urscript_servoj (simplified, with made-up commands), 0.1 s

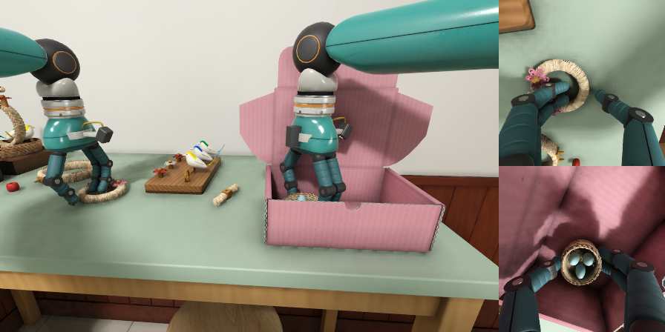R joints 91 32 -67 69 78 -88 -159, 569 -61 35, 0 0 -100, -83 -56 0, 49, tips 0 -36 145, 12 29 146, -12 32 146. L joints 79 61 -61 64 83 -83 11, 596 368 25, 1 0 -100, -99 16 -1, 38, tips 0 28 145, 12 -27 147, -12 -27 147. Torso joints 442. Base. Head 5 19. Camera 198 8 224, 94 8 -33, 8 -100 0
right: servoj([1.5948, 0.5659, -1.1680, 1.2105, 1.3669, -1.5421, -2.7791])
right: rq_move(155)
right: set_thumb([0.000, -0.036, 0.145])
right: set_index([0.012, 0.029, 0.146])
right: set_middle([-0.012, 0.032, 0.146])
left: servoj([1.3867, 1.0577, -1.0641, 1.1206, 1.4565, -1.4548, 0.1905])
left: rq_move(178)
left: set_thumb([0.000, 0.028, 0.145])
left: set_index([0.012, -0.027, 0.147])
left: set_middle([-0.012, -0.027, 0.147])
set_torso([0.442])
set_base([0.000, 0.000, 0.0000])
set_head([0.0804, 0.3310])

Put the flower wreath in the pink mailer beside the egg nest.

right: servoj([1.5961, 0.5639, -1.2013, 1.2005, 1.3784, -1.5095, -2.7804])
right: rq_move(185)
right: set_thumb([0.000, -0.034, 0.145])
right: set_index([0.012, 0.028, 0.146])
right: set_middle([-0.012, 0.030, 0.146])
left: servoj([1.3756, 1.0511, -1.0663, 1.1163, 1.4511, -1.4418, 0.1904])
left: set_thumb([0.000, 0.027, 0.145])
left: set_index([0.012, -0.027, 0.146])
left: set_middle([-0.012, -0.027, 0.146])
